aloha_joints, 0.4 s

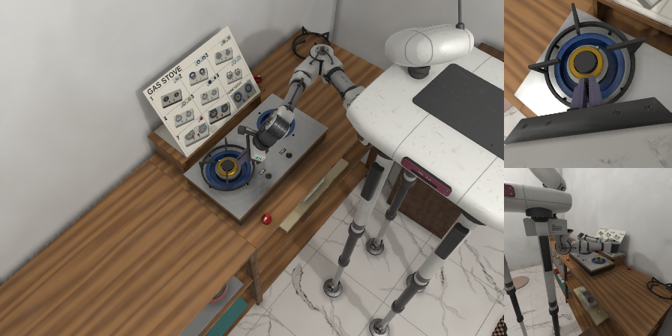R joints 25 88 -89 139 55 -76 -113, 554 326 941, 39 47 -79, 77 -64 0, 6. Torso joints 636. Base. Camera -152 835 2263, 42 -33 -85, -69 -72 -6
[0.443, 1.532, -1.551, 2.431, 0.960, -1.331, -1.967, 0.05, 0.636, 0.000, 0.000, 0.000]

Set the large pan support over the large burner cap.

[0.447, 1.516, -1.581, 2.438, 0.917, -1.322, -1.957, 0.00, 0.636, 0.000, 0.000, 0.000]
